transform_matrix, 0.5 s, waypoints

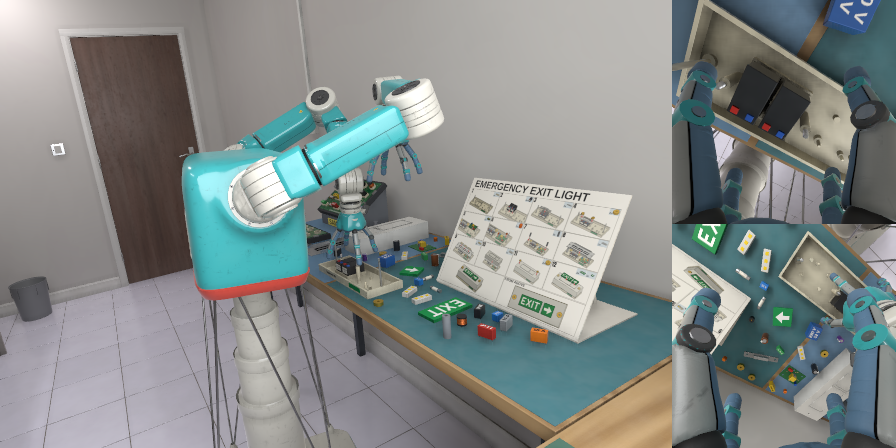R 418 -39 306, 0 0 -100, 0 100 0, 126, tips 0 -73 123, 72 0 123, 0 72 123, -72 0 123. L 315 74 79, -2 11 -99, 100 -9 -3, 126, tips 0 70 124, 75 0 122, 0 -71 124, -71 0 125. Base. Camera -84 -1115 486, 28 93 -25, 94 -31 -11
right matrix: -1.000 0.000 -0.002 0.418 0.000 1.000 0.001 -0.039 0.002 0.001 -1.000 0.306; gripper: 0.126; thumb: 0.000 -0.073 0.123; index: 0.072 0.000 0.123; middle: 0.000 0.072 0.123; ring: -0.072 0.000 0.123
left matrix: 0.096 0.995 -0.025 0.315 0.990 -0.092 0.106 0.074 0.103 -0.035 -0.994 0.079; gripper: 0.126; thumb: 0.000 0.070 0.124; index: 0.075 0.000 0.122; middle: 0.000 -0.071 0.124; ring: -0.071 0.000 0.125
base: 0.000 0.000 0.000

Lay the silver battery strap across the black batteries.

right matrix: -1.000 0.000 -0.002 0.418 0.000 1.000 0.000 -0.039 0.002 0.000 -1.000 0.306
left matrix: 0.065 0.998 -0.023 0.330 0.993 -0.062 0.099 0.081 0.098 -0.029 -0.995 0.080; gripper: 0.109; thumb: 0.000 0.060 0.123; index: 0.061 0.000 0.123; middle: 0.000 -0.061 0.123; ring: -0.061 0.000 0.123
base: -0.001 0.000 -0.001
